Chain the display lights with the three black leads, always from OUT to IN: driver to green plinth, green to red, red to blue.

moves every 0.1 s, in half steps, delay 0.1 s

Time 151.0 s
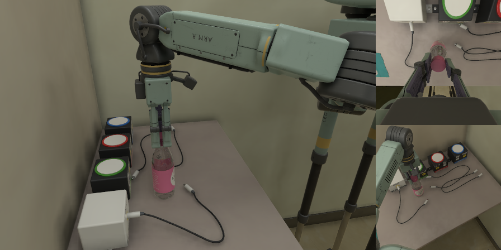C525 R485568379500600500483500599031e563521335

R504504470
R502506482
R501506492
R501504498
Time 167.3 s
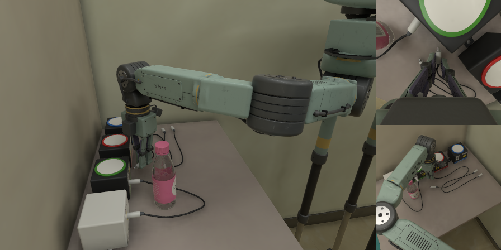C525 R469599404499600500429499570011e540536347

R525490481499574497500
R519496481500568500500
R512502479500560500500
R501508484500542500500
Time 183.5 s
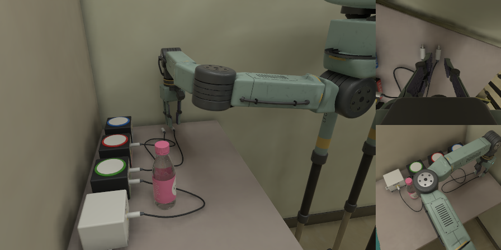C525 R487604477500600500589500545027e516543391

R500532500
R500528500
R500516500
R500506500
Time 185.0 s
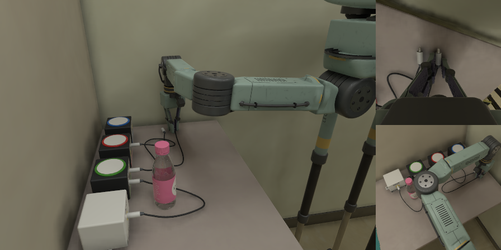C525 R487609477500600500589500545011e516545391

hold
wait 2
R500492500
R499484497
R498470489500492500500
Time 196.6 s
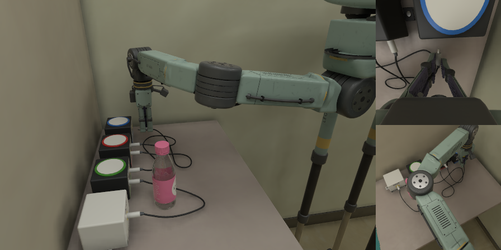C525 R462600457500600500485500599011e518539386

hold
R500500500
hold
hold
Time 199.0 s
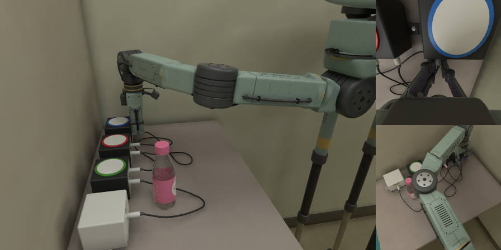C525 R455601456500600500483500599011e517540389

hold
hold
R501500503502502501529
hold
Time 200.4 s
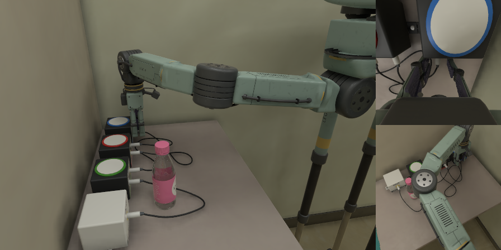C525 R456600456500600500483500599040e517540389

R526458505
R538442507
R550432509
R554432510
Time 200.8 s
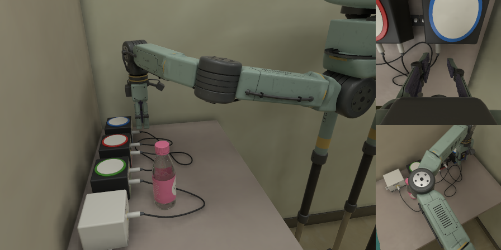C525 R463589457500600500483500599040e519533386

R547442510
R536456506
R522474503
R510488501
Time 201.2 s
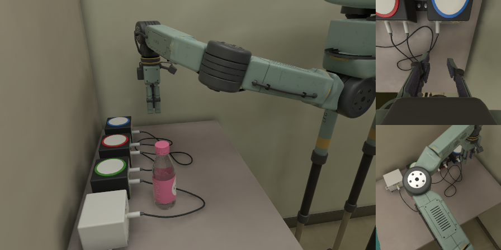C525 R472578459500600500483500599040e521527383

hold
hold
hold
hold
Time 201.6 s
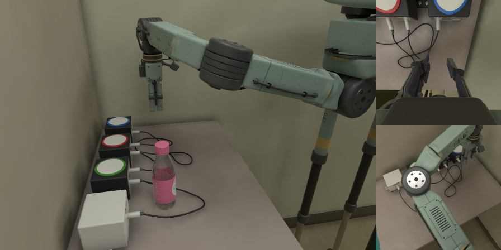C525 R473577459500600500483500599040e521527383

hold
hold
hold
hold
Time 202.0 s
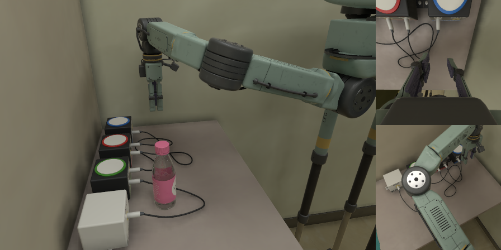C525 R473577459500600500483500599040e521527384

hold
hold
hold
hold
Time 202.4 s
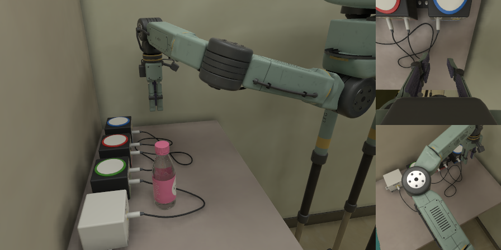C525 R473577459500600500483500599040e521527384

done
